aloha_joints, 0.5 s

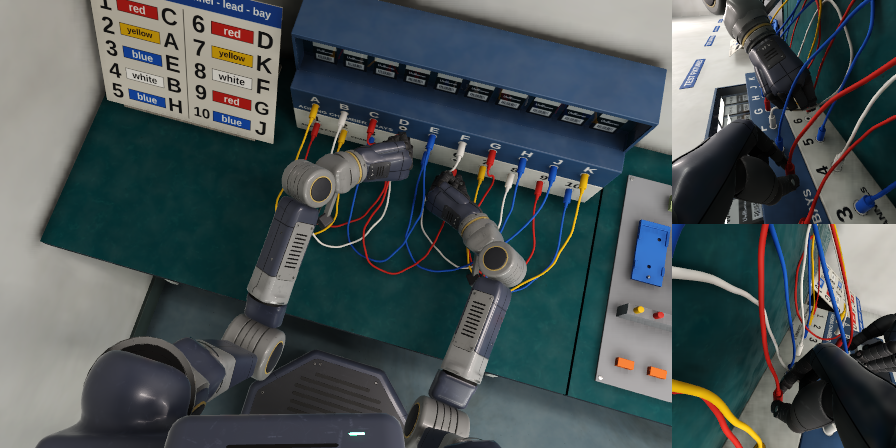R joints -23 16 29 82 47 -54 -138, 608 -98 48, 89 0 -46, -2 100 -5, 1, tips 14 35 124, 17 57 126, 7 45 63, -10 43 56, -22 42 51. L joints -23 25 16 89 31 -60 -106, 612 23 130, 83 0 -56, -2 100 -3, 1, tips 18 -35 125, 16 -58 127, 7 -45 63, -10 -43 56, -22 -42 51. Torso joints 582. Base. Camera 149 -10 1148, 27 9 -96, 29 -96 -1
[-0.403, 0.434, 0.279, 1.554, 0.543, -1.044, -1.842, 0.01, 0.018, -0.035, 0.125, 0.016, -0.058, 0.127, 0.007, -0.045, 0.063, -0.010, -0.043, 0.056, -0.022, -0.042, 0.051, -0.404, 0.283, 0.515, 1.438, 0.827, -0.951, -2.407, 0.01, 0.014, 0.035, 0.124, 0.017, 0.057, 0.126, 0.007, 0.045, 0.063, -0.010, 0.043, 0.056, -0.022, 0.042, 0.051, 0.582, 0.000, 0.000, 0.000]

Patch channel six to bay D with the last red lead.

[-0.403, 0.437, 0.279, 1.549, 0.542, -1.041, -1.843, 0.00, 0.017, -0.047, 0.122, 0.017, -0.046, 0.124, 0.007, -0.045, 0.064, -0.010, -0.043, 0.057, -0.022, -0.042, 0.052, -0.402, 0.301, 0.510, 1.412, 0.819, -0.939, -2.409, 0.00, 0.015, 0.042, 0.122, 0.017, 0.048, 0.123, 0.007, 0.045, 0.063, -0.010, 0.042, 0.057, -0.022, 0.041, 0.052, 0.582, 0.000, 0.000, 0.000]
